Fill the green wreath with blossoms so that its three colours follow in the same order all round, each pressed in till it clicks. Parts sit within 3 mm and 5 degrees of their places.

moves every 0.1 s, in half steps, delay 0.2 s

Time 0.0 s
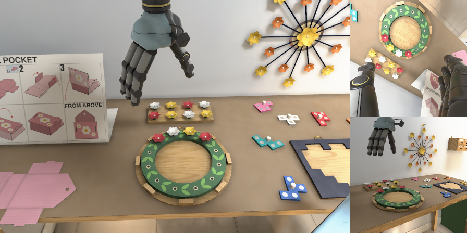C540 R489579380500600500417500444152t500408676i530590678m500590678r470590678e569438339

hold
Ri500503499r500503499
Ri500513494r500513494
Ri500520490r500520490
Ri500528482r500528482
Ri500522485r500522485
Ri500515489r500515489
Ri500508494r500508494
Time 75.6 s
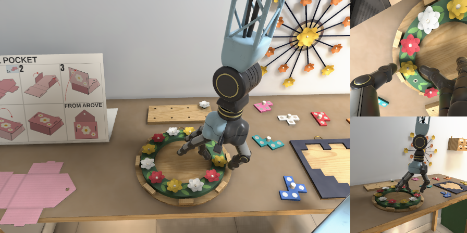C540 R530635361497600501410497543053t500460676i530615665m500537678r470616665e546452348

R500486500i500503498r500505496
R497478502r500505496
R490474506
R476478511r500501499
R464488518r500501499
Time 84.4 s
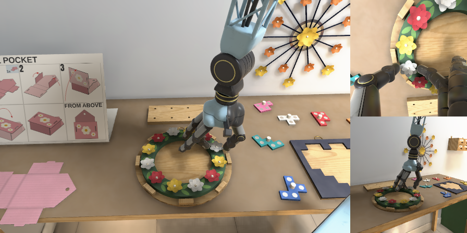C540 R530635376497600501401497510040t500468676i530606672m500530678r470600674e554453356

hold
Rt500503499i500502499m500496499
Rt500501500i500501500m500499500
Rt500499500m500501500
Rt500499500
Rt500499500m500501500
Rt500498500m500502500
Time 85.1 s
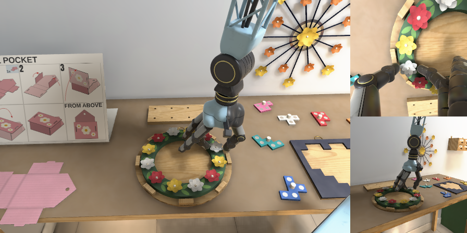C540 R530635376497600501401497510041t500467676i530606671m500531678r470600674e554453357

Rt500494500i500502499m500505500r500502499
Ri500508494m500505500r500513492
Ri500511492r500516490
Ri500509494r500516490
Ri500511491m500501500r500513490
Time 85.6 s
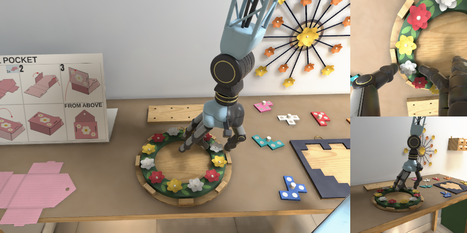C540 R530635376497600501401497510050t500463676i530607671m500535678r470603673e554453357

Ri500509492r500509492
R500494500i500508493r500505496
R500486500r500503497
R496478500
R488476502i500505496r500505496
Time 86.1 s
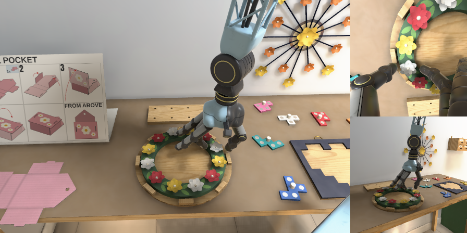C540 R530635376497600501401497510053t500461676i530618662m500537678r470619662e554453356

R474480503r500503497
R458488503i500502498
R454498503r500505496
R459508505r500505496
R472512504
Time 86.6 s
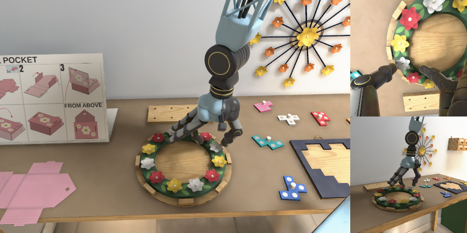C540 R525630376497600501401497510053t500461676i530625657m500537678r470618663e555450353

R489516501r500505496
R498516501
R500516500
R500516500
R500514500r500502498
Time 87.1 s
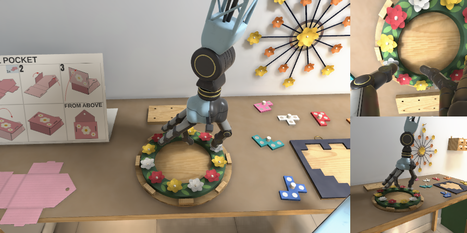C540 R519632377498600501401498511053t500461675i530625657m500537678r470623658e550453353

Rt500498501
hold
hold
R500498500t500494502m500504500
R500480500t500489502m500507500
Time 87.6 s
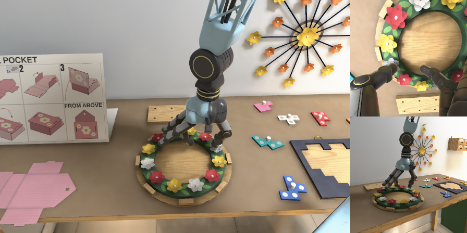C540 R519632377499600500401499511053t500461675i530625657m500537678r470623659e549453353

R502450499t500485501m500510500
R500424500t500489499m500511500
R500412500t500494499
R500408500
R502410499
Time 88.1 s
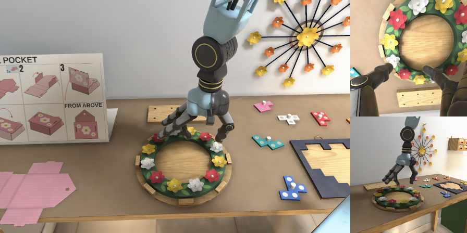C540 R519623377497600501401497510074t500449677i530625657m500546678r470623659e557447349

R502418499
R500438500
R498456501
R498478501
hold
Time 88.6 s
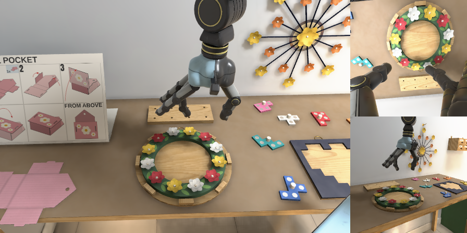C540 R519601377497600501401497510080t500447676i530625657m500551678r470623659e570435335

hold
hold
hold
hold
hold
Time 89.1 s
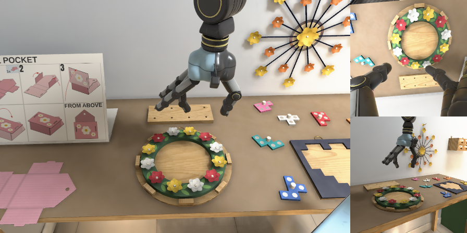C540 R519599377497600501401497510081t500447676i530625657m500551678r470623659e572434333

hold
hold
hold
hold
hold
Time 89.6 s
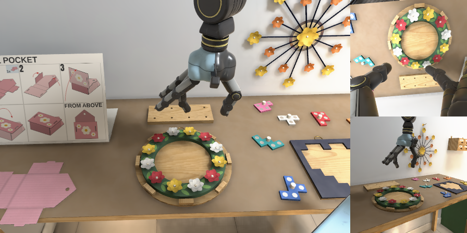C540 R519599377497600501401497510081t500447676i530625657m500551678r470623659e572434334

hold
hold
hold
hold
hold
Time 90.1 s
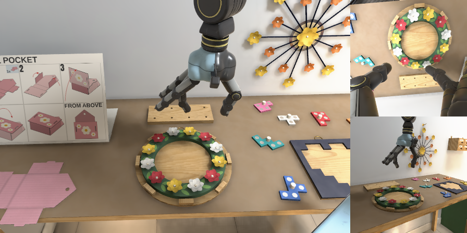C540 R519599377497600501401497510081t500447676i530625657m500551678r470623659e572434334

done
